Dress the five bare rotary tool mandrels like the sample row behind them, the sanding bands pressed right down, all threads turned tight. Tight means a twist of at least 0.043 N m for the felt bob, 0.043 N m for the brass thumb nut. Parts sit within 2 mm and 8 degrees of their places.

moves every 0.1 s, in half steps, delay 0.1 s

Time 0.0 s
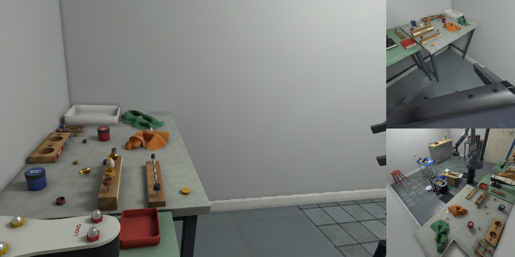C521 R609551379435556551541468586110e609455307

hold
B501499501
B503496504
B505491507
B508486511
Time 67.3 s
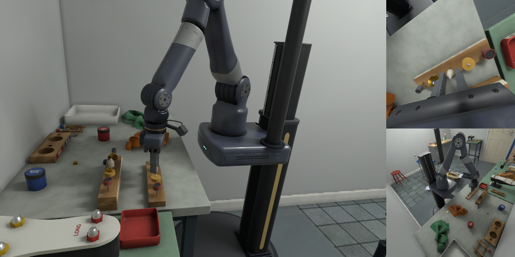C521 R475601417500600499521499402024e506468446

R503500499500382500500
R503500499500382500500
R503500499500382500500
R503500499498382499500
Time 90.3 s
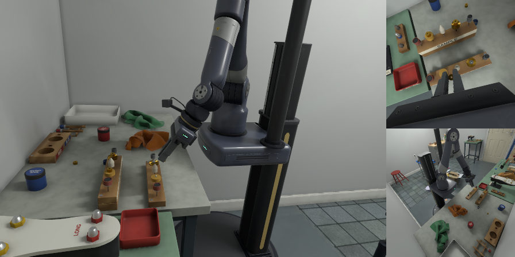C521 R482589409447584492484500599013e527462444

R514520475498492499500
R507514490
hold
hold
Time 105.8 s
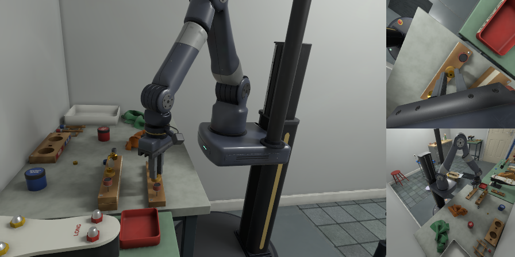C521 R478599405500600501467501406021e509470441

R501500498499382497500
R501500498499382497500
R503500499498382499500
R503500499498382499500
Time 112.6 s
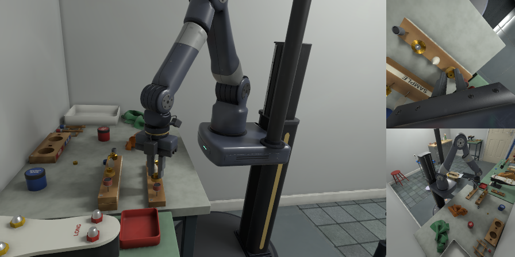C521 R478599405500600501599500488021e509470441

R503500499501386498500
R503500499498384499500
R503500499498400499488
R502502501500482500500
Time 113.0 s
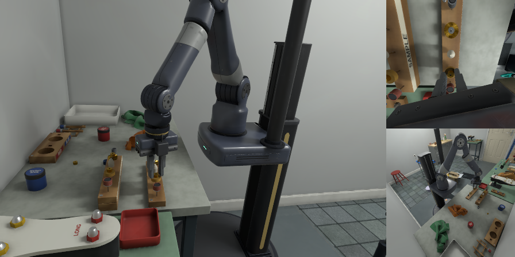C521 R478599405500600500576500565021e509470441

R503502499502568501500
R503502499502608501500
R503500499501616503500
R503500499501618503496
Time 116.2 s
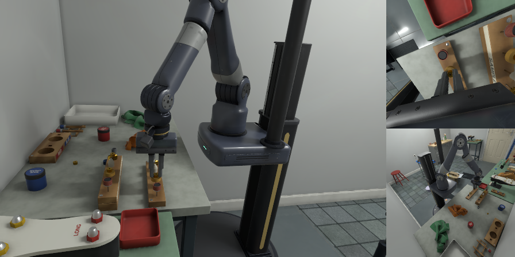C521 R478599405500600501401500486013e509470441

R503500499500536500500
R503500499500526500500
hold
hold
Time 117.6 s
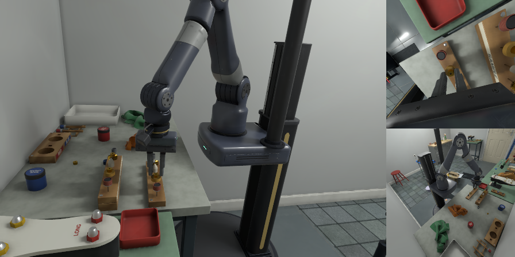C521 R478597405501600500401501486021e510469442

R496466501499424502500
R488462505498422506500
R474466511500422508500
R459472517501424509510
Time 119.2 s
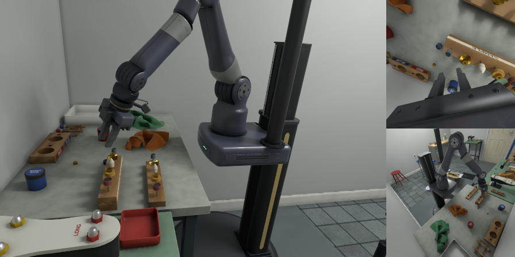C521 R430584427458590504578539451031e501467455

R444506525550422515500
R452508521550424513500
R459510519550424507500
R464512516552428501500
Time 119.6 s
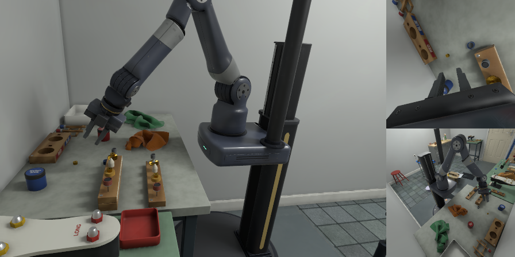C521 R420586432447584508585552510031e497470454

R467514513551430499500
R469518513551432499500
R471520514551436499500
R472524510549436498500
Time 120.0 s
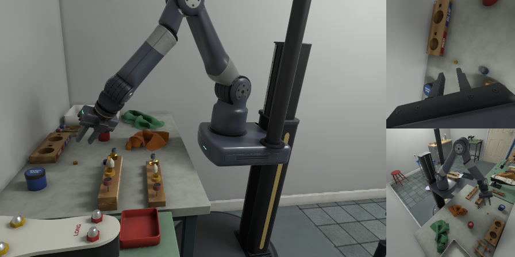C521 R411590436442581512559532574031e490475453

R474526509549440498500
R481528509546446500500
R486526504534462500500
R489524501518478502500
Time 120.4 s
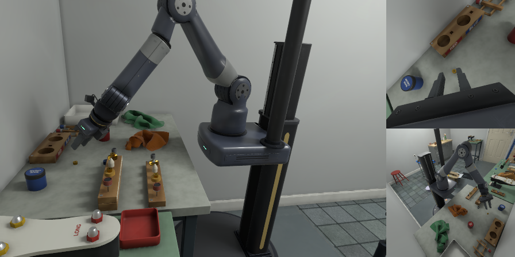C521 R406596438438577514525503597031e485480451

R494518500508490502500
R498512499503498503500
hold
hold
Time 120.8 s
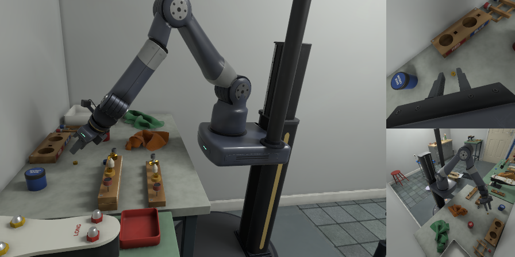C521 R405599438436576514521500598031e483483450

hold
hold
hold
R504500501
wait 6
R498508499
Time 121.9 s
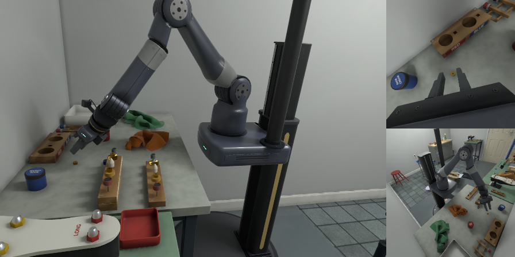C521 R405599438436576514521500598031e483483450

R494520500
R487532502
R484536503
R489536503
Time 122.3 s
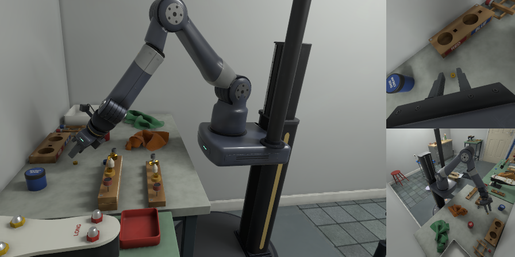C521 R402605439436576514521500598031e478488449

R494528500
R497522501
R500520500
hold
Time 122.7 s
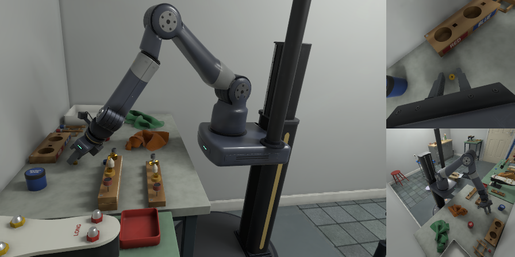C521 R400611439436576514521500598031e475492448

R503502499
hold
hold
R503500499498500499478
hold
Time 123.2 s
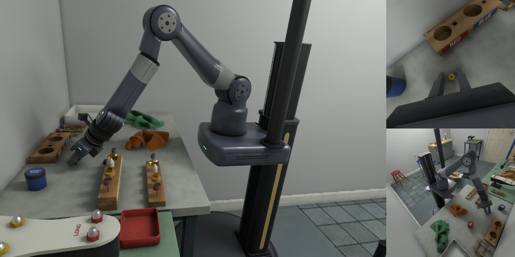C521 R400611439437576514521500598027e475492448

hold
hold
hold
hold
R503492499
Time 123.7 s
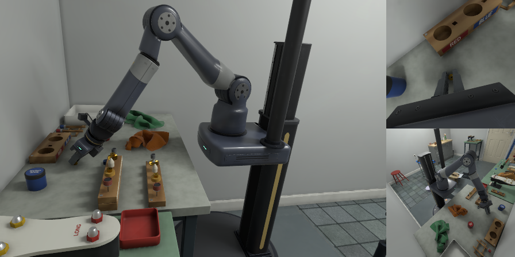C521 R400611439437576513521500598013e475492449

R503478499
R504458499
R508434500502504501500
R526418498502508501500
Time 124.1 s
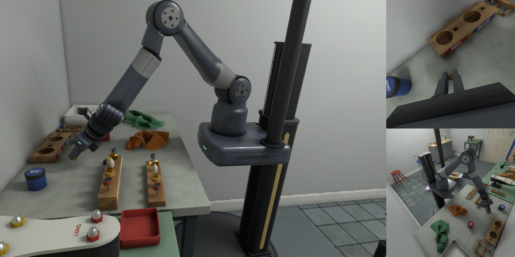C521 R401602439437576514522500597013e480486450

R553408491500508500500
R583418488500508500500
R609442486500510500500
R623468482
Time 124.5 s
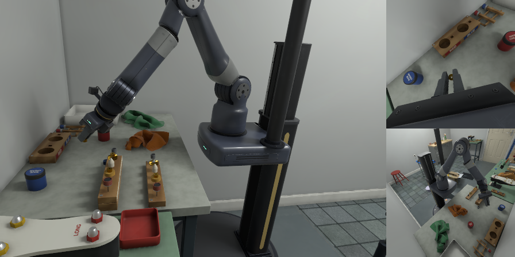C521 R418585437437576518529501596013e496471452

R629486481
R632496480
R632500478500496500500
R630504478500494500500
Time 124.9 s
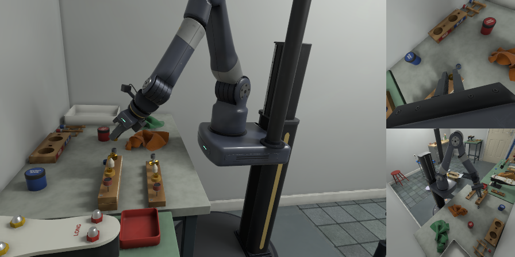C521 R446583432437576518528501596013e512464450

R625506480500494500500
R613510481501494498500
R593512483501494498500
R578518484500492500500
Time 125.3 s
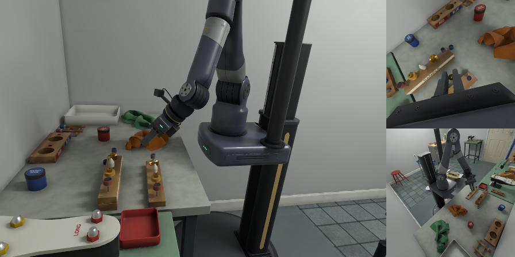C521 R469584429436576515524500597013e523462447

R567526487500490500500
R549532490501492498500
R527532494
R512524495500500500500
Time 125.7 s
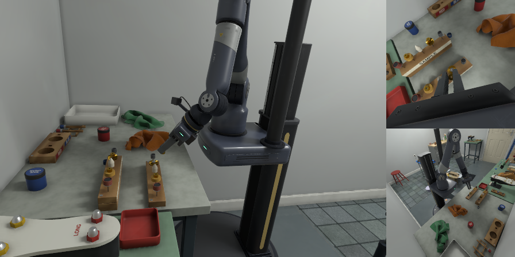C521 R480590427436576512519500598013e526464440

hold
R503502499
hold
R503500499
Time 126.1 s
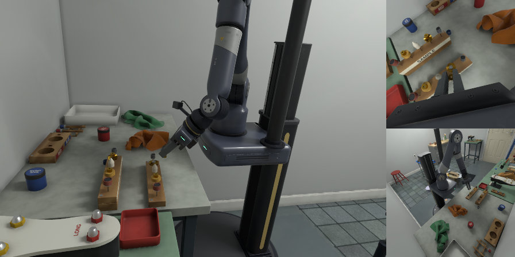C521 R480592427436576512519500598013e526465439

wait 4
R492502500
R480504502
R471508506
R469508507
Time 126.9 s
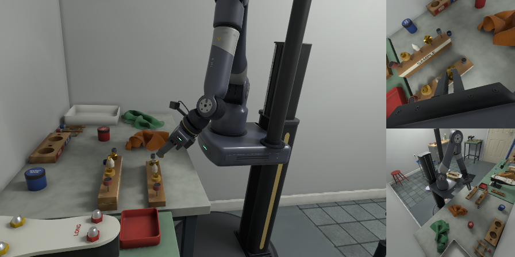C521 R476592427436576512519500598013e523466439

R475510505502500501500
R485510502
R494510498
R499512497
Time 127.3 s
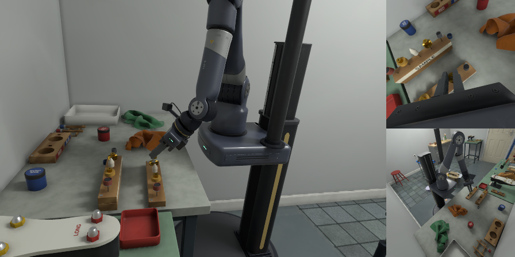C521 R472595428436576513519500598013e519468437

R501512498
R503510499
R504506499
R503504499
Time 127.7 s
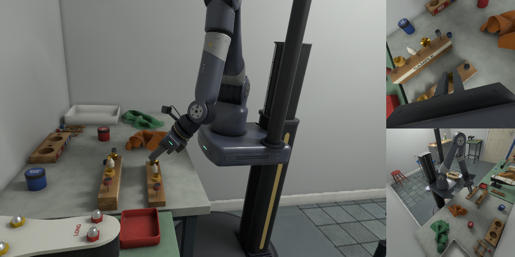C521 R472597428436576513519499598013e518470435

hold
hold
hold
R503500499500500500514
hold
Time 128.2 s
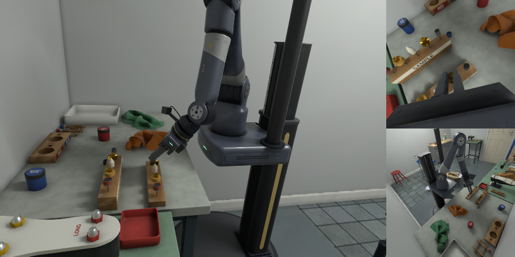C521 R472597428436576513519500598015e518470435

hold
hold
R503500499501498498500
R503498499501492490500
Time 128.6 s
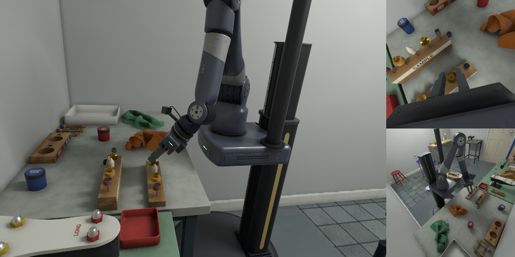C521 R472597428437576512519499598027e518470436

R504500499502486480500
R504500499503480470500
R504500499503474463500
R505500497502474465500
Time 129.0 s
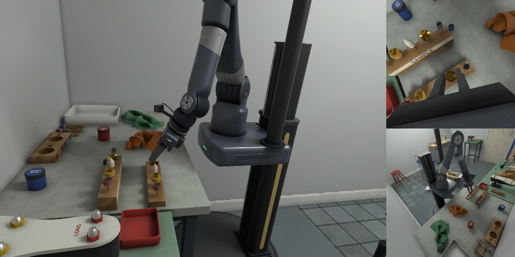C521 R472597429453588506504495600027e516465445

R505502497503478470500
R505502497503478471500
R505504497503478471500
R505504497503478471500
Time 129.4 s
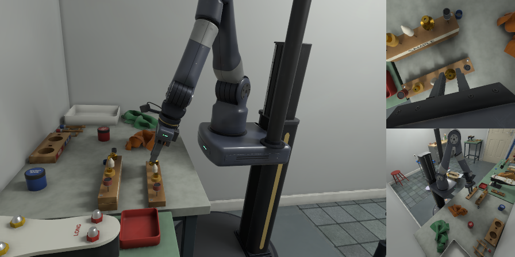C521 R472597428472596501486495599027e513463452

R507506498503478470500
R509506499503478470500
R508506496502480473500
R506504495500484479500
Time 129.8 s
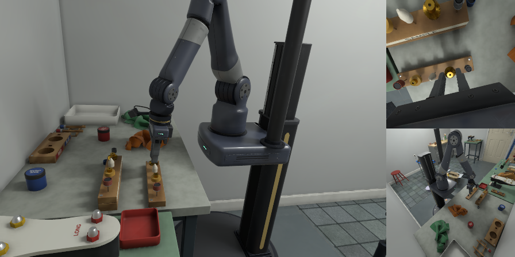C521 R473598428493600500470498595027e508465453

R505502497500490485500
R504502499500494492500
R503500499
hold
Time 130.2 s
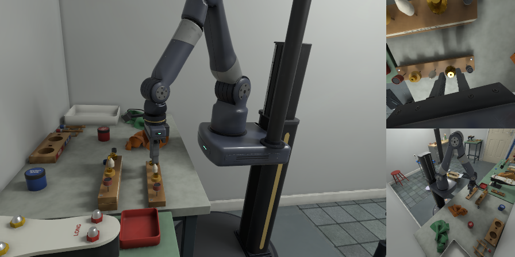C521 R473598428500600500465500594027e506465453

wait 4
R503502499
R503502499499500502481
hold
hold
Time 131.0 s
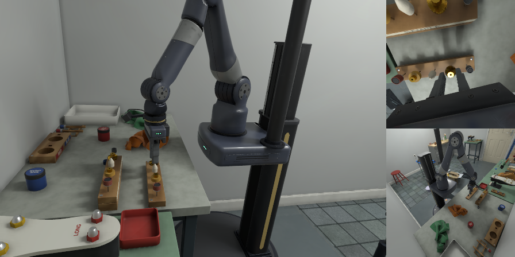C521 R473599428500600500465500594027e506465453

R501500498
hold
hold
R501502498500502500500
R501502498500512500504
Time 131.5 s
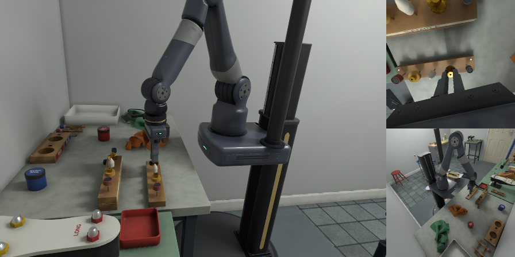C521 R473598428500600500465500594014e506465453

R501502498502528501500
R501502498502562501500
R501502498502596501500
R501502498502610501500
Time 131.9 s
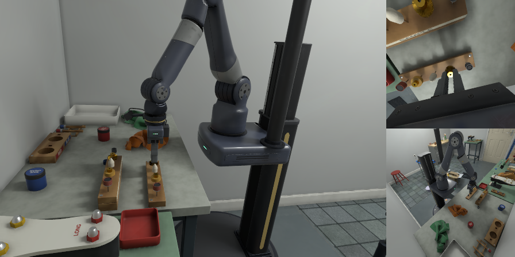C521 R473599428500600500499500600014e505466453

R501502498501612503500
R503502499501614503500
R502502501502614501500
R502502501502612501500
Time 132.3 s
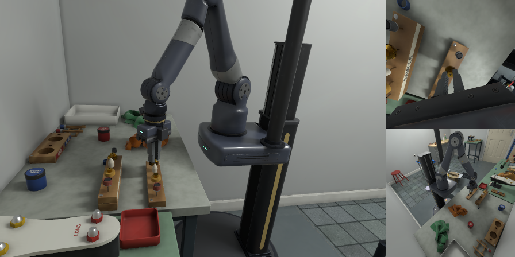C521 R473599428500600500575500566014e505466453

R502502501502612501500
R503502499502614501500
R503502499502614501500
R503502499500614500500
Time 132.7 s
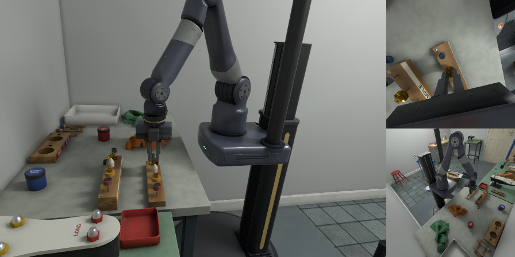C521 R473599428501600500599500487013e505466453

R504500499500614500500
R504500499502612501500
R504500499502612501500
R504500499500612500500
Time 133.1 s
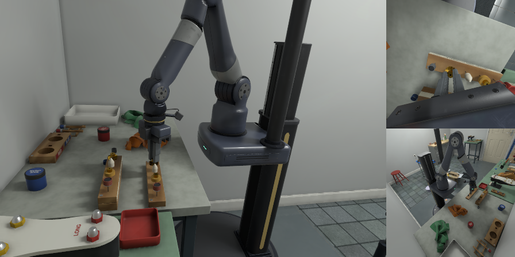C521 R473599428501600500555500417013e505466453

R503500499500612500500
R503500499503614499500
R503500497503608499500
R503500497500582500500
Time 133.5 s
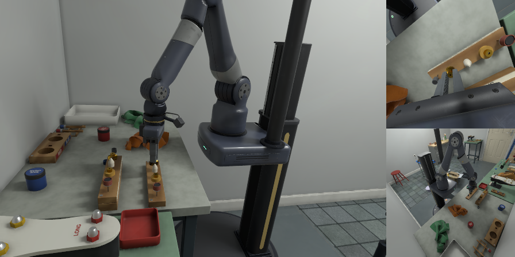C521 R473599428501600500474500403013e505466453

R503500497499552502500
R503500499500540500500
R503500499500538500500
R503500497500538500500
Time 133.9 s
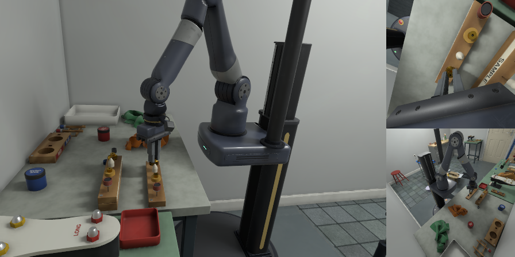C521 R473599428501600499437500422013e505466453

R503500497502542501500
R503500497502568501500
R503500497500596500500
R503500499500610500500
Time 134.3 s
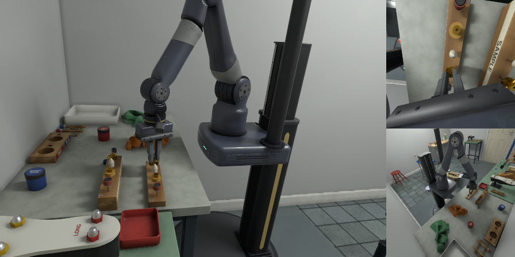C521 R473599428500600500410500457013e505466453

R503500499502608501500
R503500499502582501500
R503500499500554500500
R503500499500540500500
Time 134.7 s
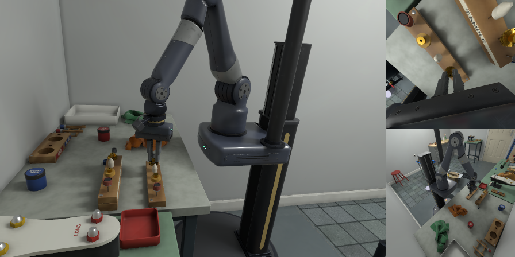C521 R473599428500600500403500524013e505466453

R503500499502536501500
R503500499502536501500
R503500499500534500500
R503500499500522500500
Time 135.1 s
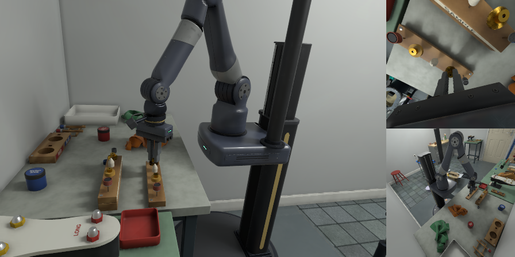C521 R473599428500600500414500550013e505466453

hold
hold
R503500499500450500510
R503500499499400502508
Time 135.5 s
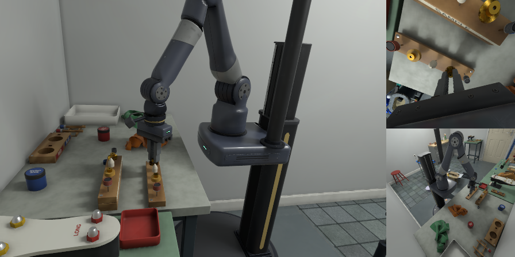C521 R473599428500600500414501552014e505466453

R503500497497384501500
R503500497498384499500
R503500499500382500500
R503500499500382500500
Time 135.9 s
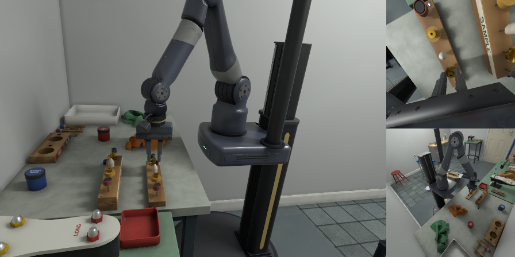C521 R473599428500600499406500467021e505466453

R503500499498382499500
R503500499498380499500
R503500499500382500500
R503500499500382500500
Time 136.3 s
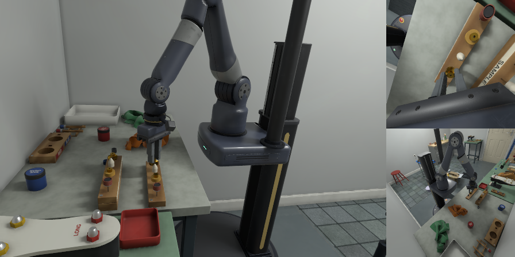C521 R473599428501600499467499406021e505466453

R503502499500382500500
R503502499498382499500
R503500499498384499500
R502500501500384500500
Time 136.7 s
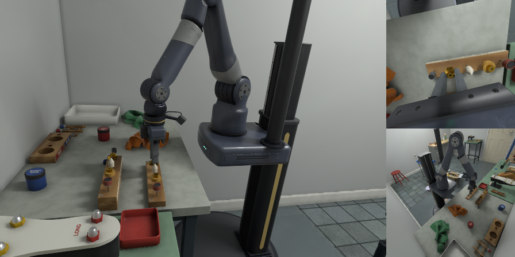C521 R473599428501600499553499415021e505466453

R502500501500382500500
R503500499500380500500
R503500499498382499500
R503500499498382499500
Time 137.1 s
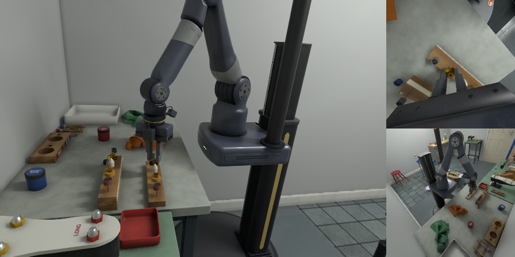C521 R473599428501600500599499488021e505466453

R501500498500382500500
R501500498500382500500
R503500499498382499500
R503500499498380499500
